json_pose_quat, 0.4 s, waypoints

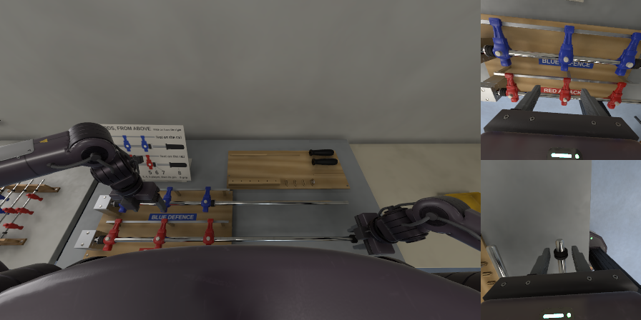R 217 -400 83, 0 0 -100, -100 0 0, 42. L 298 302 170, -15 -1 -99, 0 -100 1, 80. Base. Head 0 56. Camera 124 -1 713, 56 0 -83, 0 -100 0
{"right": {"position": [0.217, -0.400, 0.083], "rotation": [0.002, 0.707, -0.707, -0.002], "gripper": 0.042}, "left": {"position": [0.298, 0.302, 0.170], "rotation": [0.003, 0.997, 0.000, -0.073], "gripper": 0.080}, "base": [0.000, 0.000, 0.000], "head": [0.000, 0.977]}

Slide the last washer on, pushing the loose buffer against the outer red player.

{"right": {"position": [0.235, -0.396, 0.124], "rotation": [0.002, 0.707, -0.707, 0.000]}, "head": [0.001, 0.975]}
